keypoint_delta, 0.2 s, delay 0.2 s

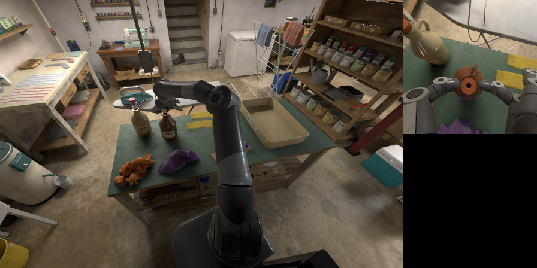R -255 650 834, -20 87 45, 91 -1 42, 36, tips 0 -31 158, 30 115 165, 0 28 160, -30 113 166. Camera 899, 0 73 68, 100 0 0

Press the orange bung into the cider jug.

R502487500503500502495500498t500501500i500509493m500500500r500510492
